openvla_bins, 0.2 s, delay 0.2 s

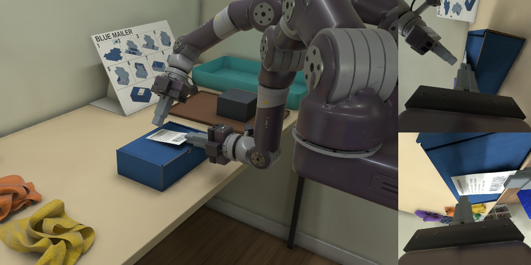R -115 -31 1135, -36 93 -10, 83 27 -48, 0. L -22 15 1114, -81 -17 56, 7 93 37, 0. Base. Camera 586, 4 -90 -43

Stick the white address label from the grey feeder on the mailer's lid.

128 137 132 128 128 128 0 128 128 129 128 128 128 0 128 128 128
